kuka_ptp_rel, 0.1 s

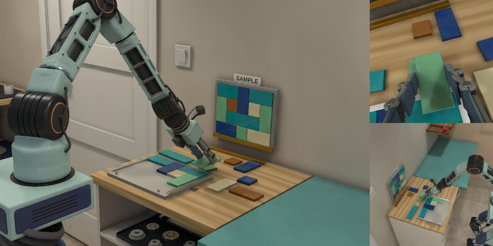R joints -25 45 -30 116 -31 -22 -133, 649 1 69, 67 -2 -74, -3 -100 0, 48. Torso joints 377. Base. Camera -573 -982 640, 72 63 -28, 66 -75 2

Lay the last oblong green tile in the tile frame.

PTP_REL {A1 -4.48, A2 -0.16, A3 -1.60, A4 2.08, A5 3.50, A6 -0.17, A7 -0.54}
GRIP(38.5)
